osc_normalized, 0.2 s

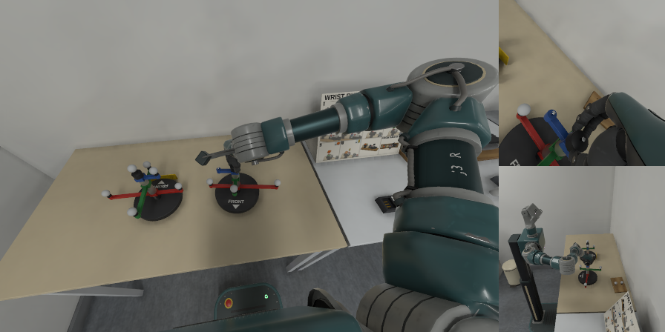R 481 -12 184, 0 0 -100, 97 23 0, 21, tips 13 27 124, 24 63 125, 6 63 125, -10 41 58, -22 41 53. Base. Head -8 52. Camera 128 -13 632, 61 -8 -79, -14 -99 0

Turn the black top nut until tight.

[0.001, -0.005, 0.000, 0.008, 0.000, -0.209, 0.88, 0.008, 0.032, -0.019, 0.002, -0.015, -0.006, -0.005, -0.012, -0.006, 0.000, 0.005, -0.009, -0.001, 0.003, -0.007, 0.000, 0.000, 0.000, 0.000, 0.000]
